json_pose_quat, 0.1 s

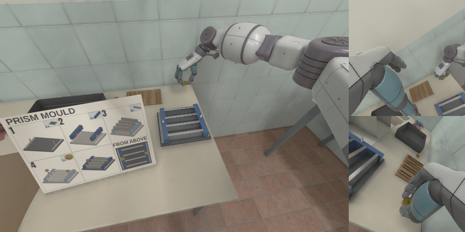R 857 -215 102, 0 0 -100, 5 100 0, 18, tips 22 38 152, 30 76 155, 5 76 154. L 664 -72 588, 0 0 -100, -100 0 0, 119, tips 22 14 152, 30 -130 154, 6 -130 154. Base. Head -11 49. Camera 203 -15 576, 65 -13 -75, -20 -98 0
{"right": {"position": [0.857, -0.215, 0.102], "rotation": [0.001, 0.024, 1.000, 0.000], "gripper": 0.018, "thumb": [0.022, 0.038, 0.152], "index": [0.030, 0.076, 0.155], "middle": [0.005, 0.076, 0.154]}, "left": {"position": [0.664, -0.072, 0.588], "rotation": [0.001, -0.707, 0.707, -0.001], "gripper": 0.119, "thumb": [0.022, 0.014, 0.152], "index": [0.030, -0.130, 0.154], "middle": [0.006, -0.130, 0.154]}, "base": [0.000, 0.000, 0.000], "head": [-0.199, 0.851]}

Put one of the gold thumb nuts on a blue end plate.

{"right": {"position": [0.839, -0.217, 0.102], "rotation": [-0.004, -0.055, 0.999, 0.001], "gripper": 0.003, "thumb": [0.023, 0.061, 0.145], "index": [0.029, 0.060, 0.149], "middle": [0.006, 0.068, 0.151]}, "head": [-0.198, 0.853]}
